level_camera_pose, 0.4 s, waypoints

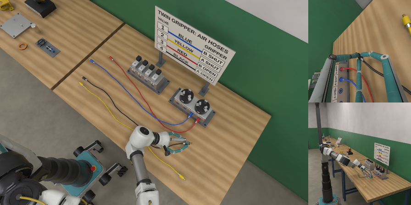R 176 1049 197, 80 60 1, -60 80 0, 10, tips 0 -10 198, 11 4 198, -12 4 198. Camera 1998, 0 92 38, 100 -1 0
R544762299580560501440580500010t500500500i500500500m500500500

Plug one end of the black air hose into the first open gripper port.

R538762323570560539448580472000t500503499i487498495m512496496
